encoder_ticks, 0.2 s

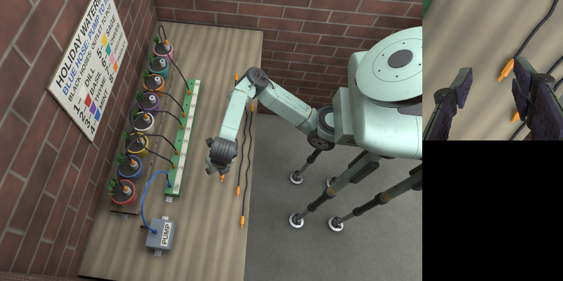R joints 22 113 -72 98 -70 110 137, 638 215 97, 8 -14 -99, -83 -55 1, 46. Torso joints 491. Base. Camera 601 621 1131, 6 -45 -89, -99 -13 0
2297,3335,1230,3158,1251,3305,3608,46,491,0,0,2048

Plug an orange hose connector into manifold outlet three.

2332,3322,1249,3168,1294,3284,3691,46,491,0,0,2048
